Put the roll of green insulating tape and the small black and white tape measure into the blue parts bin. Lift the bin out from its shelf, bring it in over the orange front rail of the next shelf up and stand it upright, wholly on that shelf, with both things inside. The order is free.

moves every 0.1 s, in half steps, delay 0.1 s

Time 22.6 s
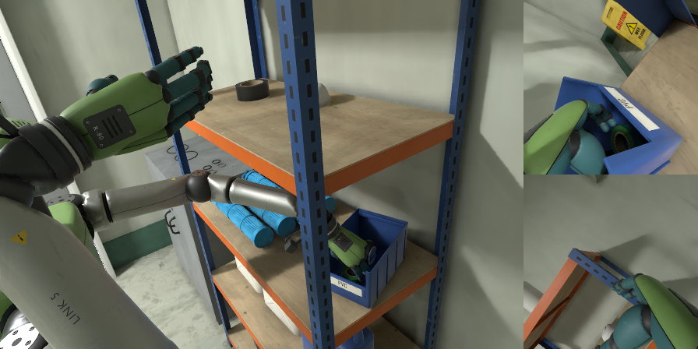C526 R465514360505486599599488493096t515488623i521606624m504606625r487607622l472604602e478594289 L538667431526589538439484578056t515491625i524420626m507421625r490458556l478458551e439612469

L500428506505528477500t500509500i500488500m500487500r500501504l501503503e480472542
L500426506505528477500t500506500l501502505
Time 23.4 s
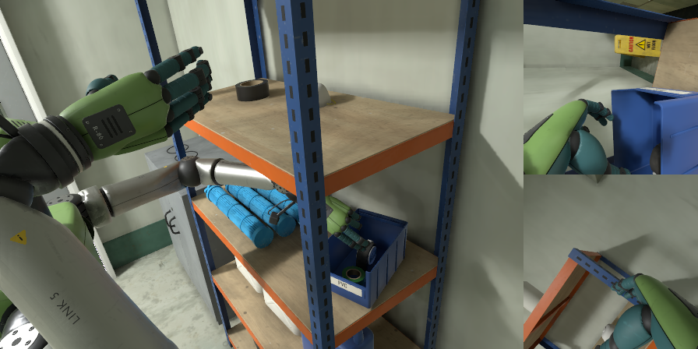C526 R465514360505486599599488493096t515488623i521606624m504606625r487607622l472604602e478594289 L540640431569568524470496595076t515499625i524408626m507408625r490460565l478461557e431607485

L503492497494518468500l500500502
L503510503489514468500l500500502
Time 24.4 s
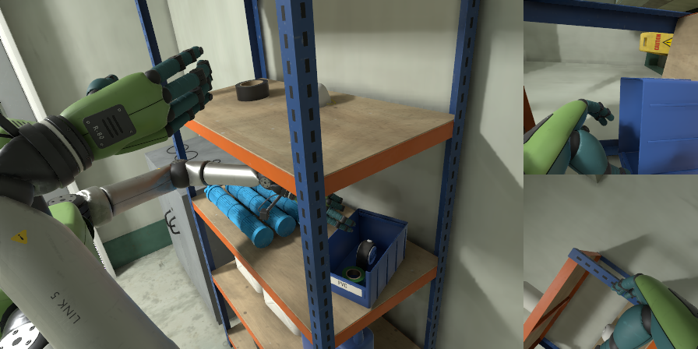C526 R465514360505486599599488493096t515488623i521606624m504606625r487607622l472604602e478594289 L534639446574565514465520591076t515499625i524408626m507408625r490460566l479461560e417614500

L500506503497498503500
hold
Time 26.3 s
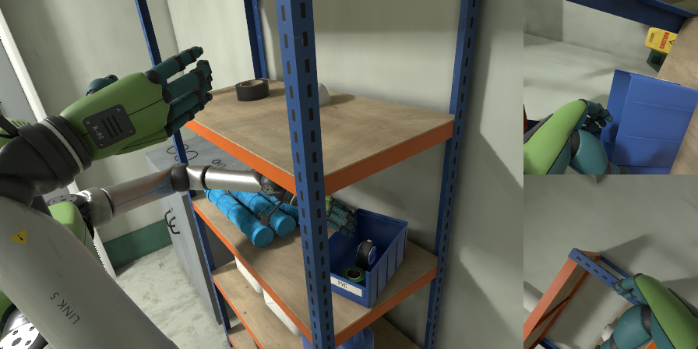C526 R465514360505486599599488493096t515488623i521606624m504606625r487607622l472604602e478594289 L533650449565575512452528583072t515497625i521408626m504411625r488411622l473413610e416618500

L500540500479492505500t500490500i500510500m500512500r500512500
L499530499482494502500t500489500i500511500m500512500r500512500l500508499
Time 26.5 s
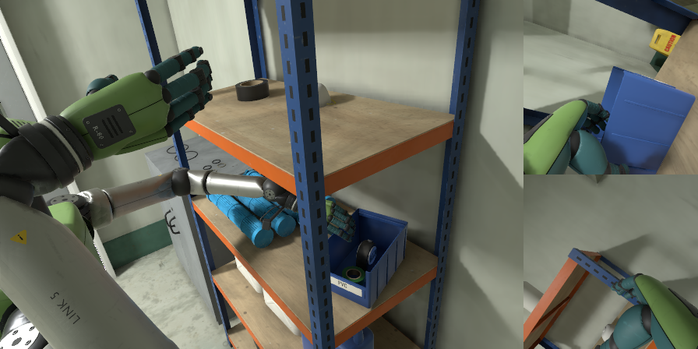C526 R465514360505486599599488493096t515488623i521606624m504606625r487607622l472604602e478594289 L533655449562578507449533579060t515492624i521415625m504419625r488418622l473420610e416622500

L496520499487496499500t500489500i500512500m500512500r500512500l500511500
L497514500490498499500t500490500i500512500m500512500r500512500l500512500
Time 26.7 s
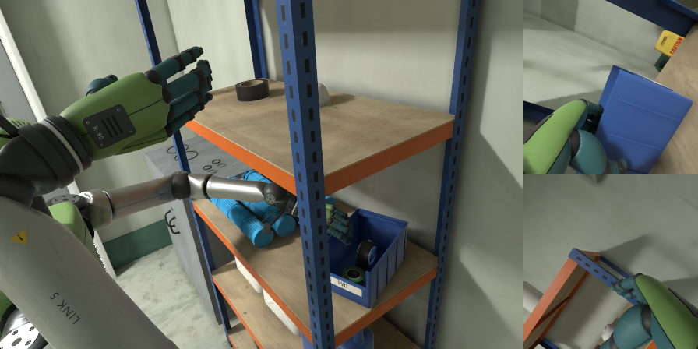C526 R465514360505486599599488493096t515488623i521606624m504606625r487607622l472604602e478594289 L533658449561579504447538576046t515485625i521421626m504426625r488426622l473424609e415625499

L499508499t500490500i500513500m500511500r500511500l500510500
Lt500490500i500512500m500506500r500506500l500505500
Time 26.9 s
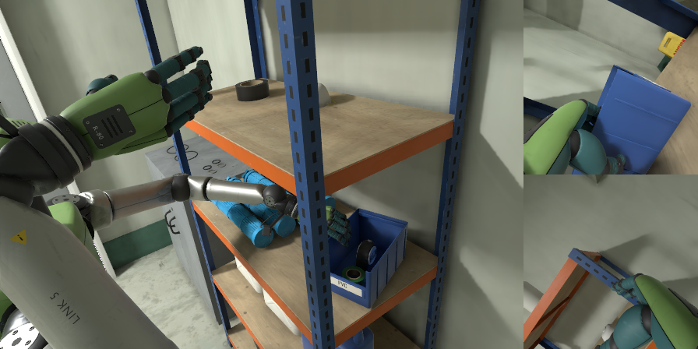C526 R465514360505486599599488493096t515488623i521606624m504606625r487607622l472604602e478594289 L533659449562579502447541574032t515479624i521429626m504434626r487433622l472432609e414627500

Lt500490500i500506500m500504500r500504500l500503500
Lt500498499i500502499m500502499r500504500l500504500
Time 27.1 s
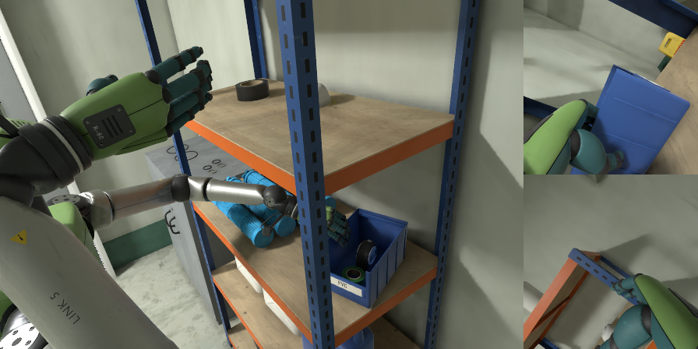C526 R465514360505486599599488493096t515488623i521606624m504606625r487607622l472604602e478594289 L533659449562578502447541574021t515473625i521437626m504438626r488437622l472436609e414627500

Lt501491497i500505498m500504499r500505500l500505500
Lt502484494i500510497m500505498
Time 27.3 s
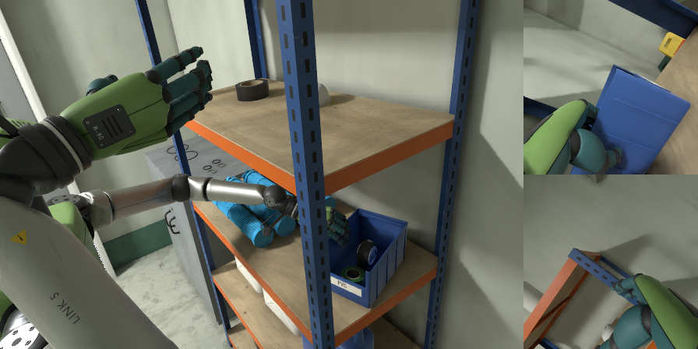C526 R465514360505486599599488493096t515488623i521606624m504606625r487607622l472604602e478594289 L533659449562579502447540574017t515470624i521437625m504439625r487440622l472438609e414627500

Lt502480493i500512496m500508497r500505500l500504500
hold
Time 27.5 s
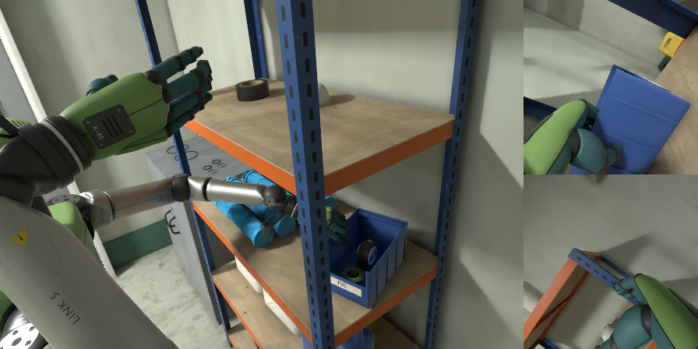C526 R465514360505486599599488493096t515488623i521606624m504606625r487607622l472604602e478594289 L533659449562579502447540574006t516464622i521443624m504443624r487442622l472441609e414627500

Lt502479491i499509497m501505498
Lt503477490m501503499l501503499
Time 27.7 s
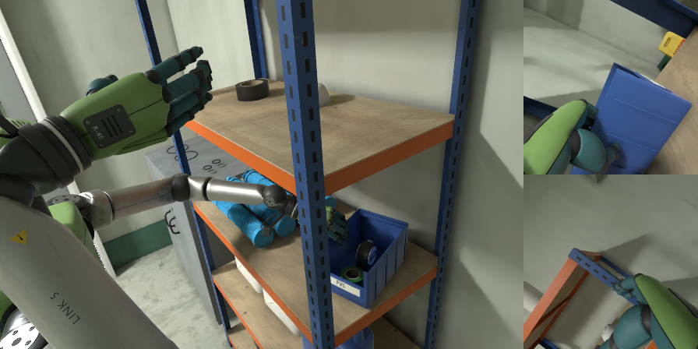C526 R465514360505486599599488493096t515488623i521606624m504606625r487607622l472604602e478594289 L533659449561579502446540574001t516463622i521447622m504447622r487445622l472441610e414627500

Lt503476489i499508498m500505499r500502500
Lt503476489i500509497m500506498r500503500
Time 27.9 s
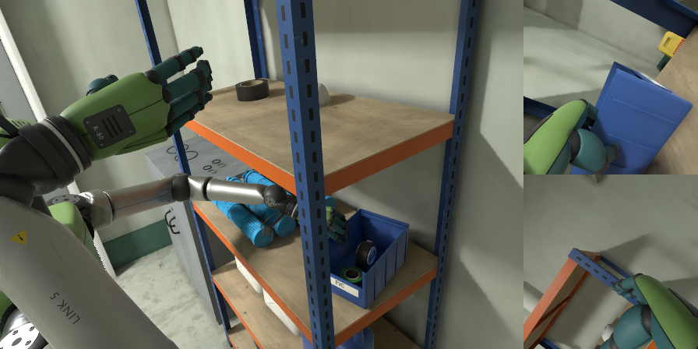C526 R465514360505486599599488493096t515488623i521606624m504606625r487607622l472604602e478594289 L533659449561579502446540574000t516462622i520447622m505447623r487445622l472441610e414627500

Lt503475489i500510497m500507498r500504499
Lm501508497r501506497
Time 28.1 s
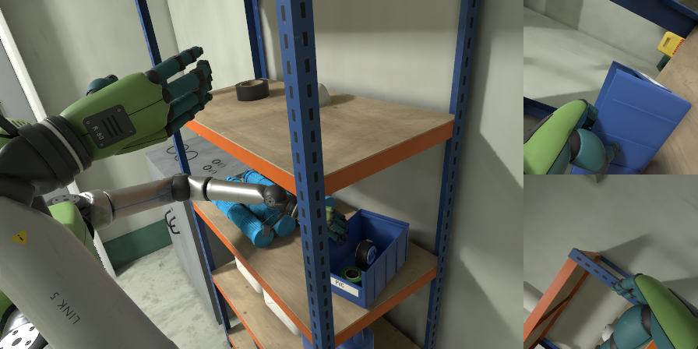C526 R465514360505486599599488493096t515488623i521606624m504606625r487607622l472604602e478594289 L533659449561579502446539575000t516461622i521448623m504447623r487446623l472442609e415626499

L497498500t503474488i499510496r501506497
L489492500499502499500t503473488i499511496m500509497
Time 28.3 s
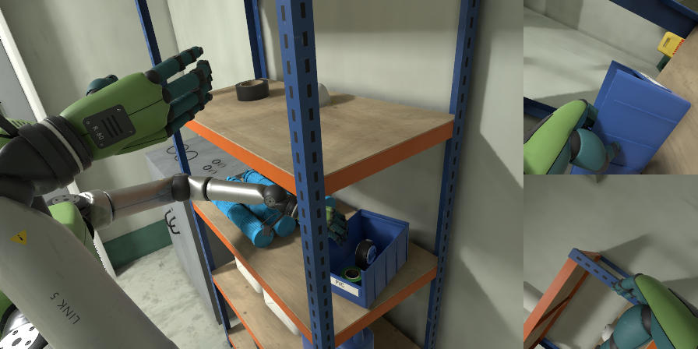C526 R465514360505486599599488493096t515488623i521606624m504606625r487607622l472604602e478594289 L533659449561579502446540575000t516461622i521448623m505448624r487447622l472442609e415626499

L477484501500502500500
L459468503500504500500
